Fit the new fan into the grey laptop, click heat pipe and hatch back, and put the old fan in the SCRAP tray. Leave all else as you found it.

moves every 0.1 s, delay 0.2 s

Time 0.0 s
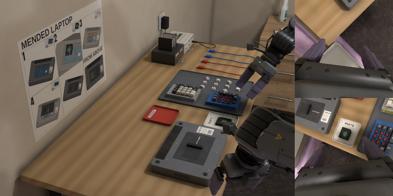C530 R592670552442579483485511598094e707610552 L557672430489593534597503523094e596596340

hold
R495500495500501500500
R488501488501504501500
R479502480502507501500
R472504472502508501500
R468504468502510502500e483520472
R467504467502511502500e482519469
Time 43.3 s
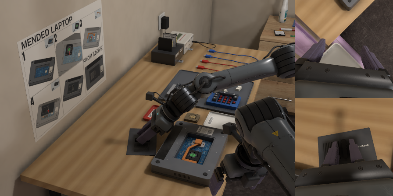C530 R498699520432573504505500600029e620632532 L557672430489593534597503523094e581620338

hold
hold
R500490500
R501479500
R505471499500502500500
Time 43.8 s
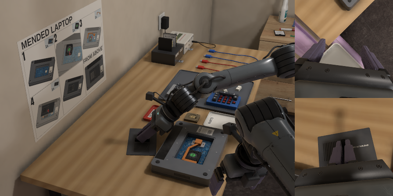C530 R498698520432573504505500600011e620632532 L557672430489593534597503523094e581620338

R512469495500504500500
R526476488500507500500
R537486484500510500500
R543495481500510500500e527523508
R543499481500509499500e526522505
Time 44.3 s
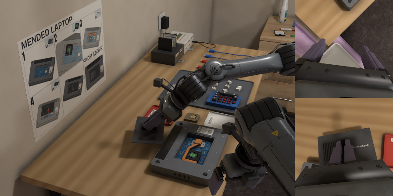C530 R504685518432573508511500599011e626634541 L557672430489593534597503523094e581620338

R543501481500508499500e524518504
R542502481500508500500e522515504
R543505481500509500500
R541509482500510500500
R530514486500508500500
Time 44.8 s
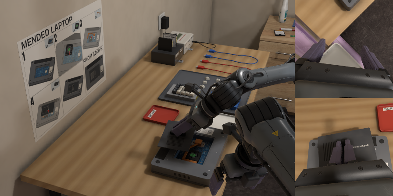C530 R530683507435573520529500596011e640644545 L557672430489593534597503523094e581619338

R517517492500505499500
R507511497
hold
hold
hold
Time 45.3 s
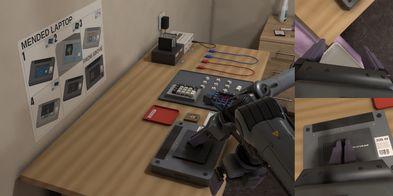C530 R542689502437573527539500592011e644646547 L557672430489593534597503523094e581620338

R500502500
R500505500
R500505500
R500505499
R500506500
R500509500500500500500
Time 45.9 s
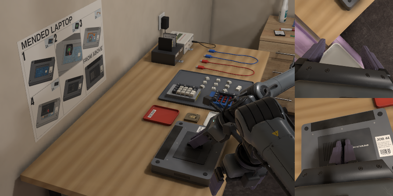C530 R542691502437573527539500592011e643646547 L557672430489593534597503523094e581620338

R500510500
hold
R500506500
R500503500
R500501500
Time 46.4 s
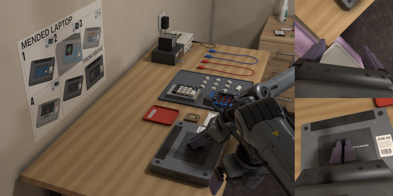C530 R542691502437573527539500592011e643645547 L557672431489593534597503523094e582620338

R500499500
hold
hold
R500499500500500500514
hold
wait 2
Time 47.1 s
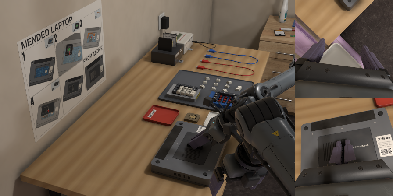C530 R542691502437573527539500592011e643645547 L557672430489593534597503523094e581620338

hold
hold
hold
hold
R500491503
R501483508500500500536
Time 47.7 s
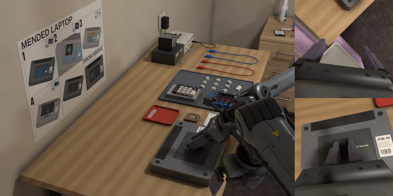C530 R542691502437573527539500592025e643645547 L557672430489593534597503523094e581620338

R502484523
R503490538
R504495546
R504498547e524502513
R504499546e523502512
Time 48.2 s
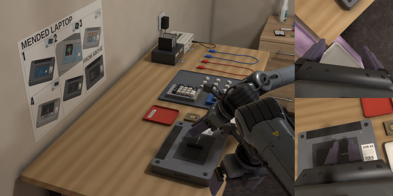C530 R543684514437573527539500592031e649646551 L557672430489593534597503523094e581620338

R505500546e520498513
R504500547
R504500547
R504504546
R504508542
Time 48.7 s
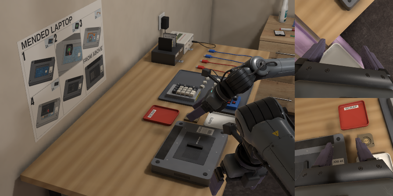C530 R545684540437573527539500592061e661646558 L557672430489593534597503523094e582619338

R503512531
R502514519
R501510508
hold
hold
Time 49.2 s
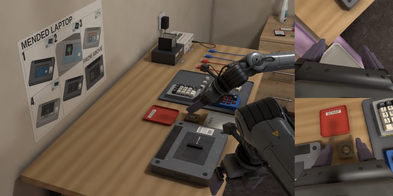C530 R547690557437573527539500592061e667642565 L557672430489593534597503523094e581619338

hold
R500509500
R499519500500500499500
R500521500
R500517500e501504496
R500511500
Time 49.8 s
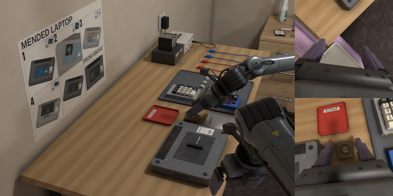C530 R546693557437573527539500592061e666642565 L557672430489593534597503523094e581620338

hold
hold
R500499500500500500460
R501500500500500500460
R501500500500500500460
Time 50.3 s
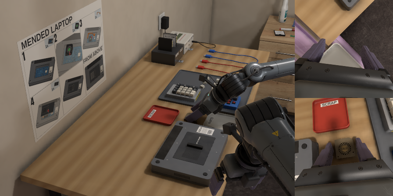C530 R546699557438573527539500592061e666643563 L557672430489593534597503523094e581619338

R500500500
hold
R500500500500500500460
R500500500500500500490
R500500500500500500490
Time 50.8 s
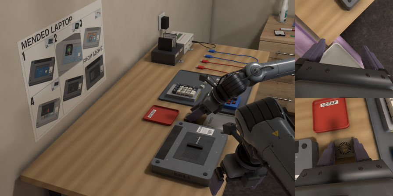C530 R546699557438573527539500592049e667643564 L557672430489593534597503523094e581619338

R500500500500500500490
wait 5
R499491500
R497481500
R486475502
R474476502
R464483503
R458492503
